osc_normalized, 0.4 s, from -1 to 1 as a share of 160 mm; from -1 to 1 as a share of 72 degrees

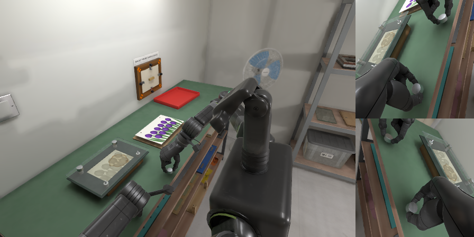R 369 -105 25, 0 0 -100, 71 70 0, 10, tips 15 29 124, 15 63 126, 6 45 63, -10 43 56, -22 42 51. L 368 114 25, 0 0 -100, -73 68 0, 9, tips 15 -30 124, 16 -64 125, 7 -45 63, -10 -42 56, -22 -42 51. Base. Camera 45 434 652, 41 -77 -50, -88 -47 1

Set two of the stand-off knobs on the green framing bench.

[-0.005, -0.005, -0.040, 0.001, 0.001, -0.002, 1.00, 0.000, 0.000, 0.000, 0.000, 0.000, 0.000, 0.000, 0.000, 0.000, 0.000, 0.000, 0.000, 0.000, 0.000, 0.000, 0.000, -0.002, -0.042, -0.001, -0.001, -0.007, 1.00, 0.000, 0.000, 0.000, 0.000, 0.000, 0.000, 0.000, 0.000, 0.000, 0.000, 0.000, 0.000, 0.000, 0.000, 0.000, 0.000, 0.000, 0.000]
